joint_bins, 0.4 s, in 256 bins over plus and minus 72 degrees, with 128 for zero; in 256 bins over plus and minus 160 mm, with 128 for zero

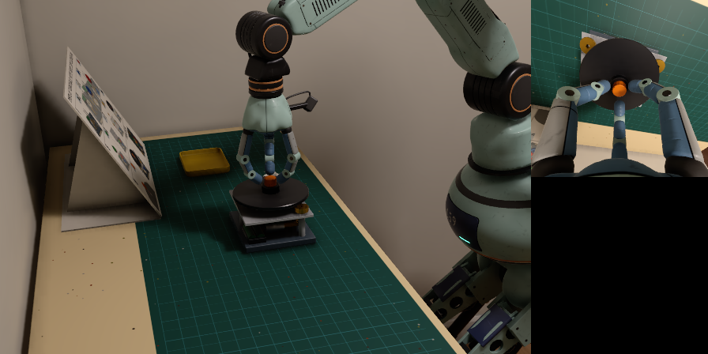R joints -17 23 80 -3 67 -57, 509 153 118, -1 0 -100, 26 97 0, 32, tips 0 -24 147, 20 12 147, -20 12 147. Torso joints 187. Base. Camera 779 1306 621, -20 -90 -40, -97 23 -3

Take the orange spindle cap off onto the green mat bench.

128 129 129 128 127 128 7 128 133 128 123 125 128 133 125 128 128 128 128 128
